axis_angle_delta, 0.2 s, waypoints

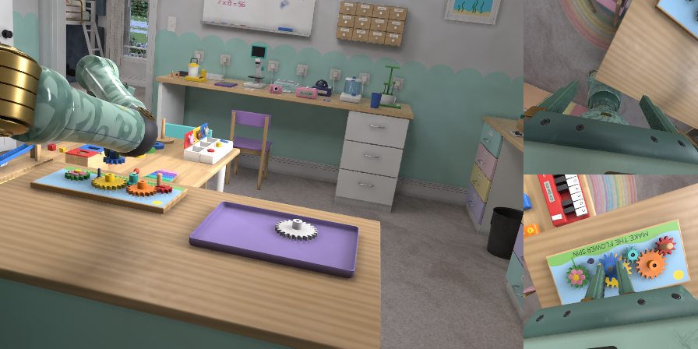R 684 -258 103, 31 -12 -94, -31 -95 2, 20. L 411 34 281, 0 0 -100, 0 -100 0, 110. Base. Camera -544 -539 456, 95 -7 -29, -4 -99 11

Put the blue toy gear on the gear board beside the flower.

right position: 3.1 4.4 -1.2; rotation: -0.07 -0.58 -0.81 0.8; gripper: 0.0
left position: 0.0 0.0 -0.1; rotation: -0.90 0.42 -0.08 0.1
base: 0.0 0.0 0.0
